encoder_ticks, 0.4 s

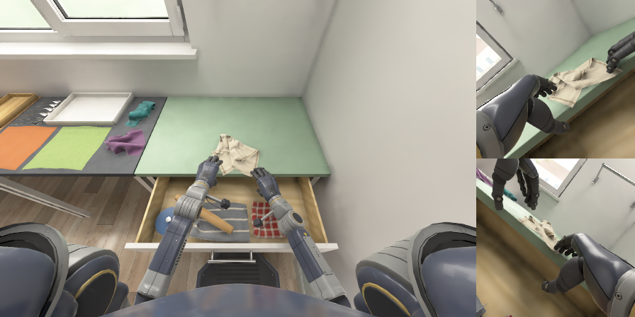R joints -20 -23 5 97 -54 9 54, 436 -81 783, 62 25 -75, 69 28 66, 75, tips 15 1 124, 21 91 125, 4 92 126, -13 93 122, -27 91 108. L joints -7 -18 -9 111 -9 -25 7, 454 88 835, 51 -11 -85, -83 19 -52, 76, tips 15 -3 125, 21 -95 127, 4 -93 125, -13 -93 122, -28 -95 107. Torso joints 575. Base. Head 0 54. Camera 103 0 1426, 58 0 -81, 0 -100 0
1822,1787,2104,3147,1434,2146,2666,75,15,1,124,21,91,125,4,92,126,-13,93,122,-27,91,108,1964,1844,1946,3312,1942,1761,2128,76,15,-3,125,21,-95,127,4,-93,125,-13,-93,122,-28,-95,107,575,0,0,2048,2048,2666

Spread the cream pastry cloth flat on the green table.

1806,1788,2111,3141,1429,2134,2675,61,15,1,124,20,84,125,4,86,125,-13,94,122,-28,94,107,2043,1841,1839,3262,1797,1807,2248,75,15,-7,125,21,-98,126,4,-92,125,-13,-93,122,-28,-94,108,575,0,0,2048,2048,2666
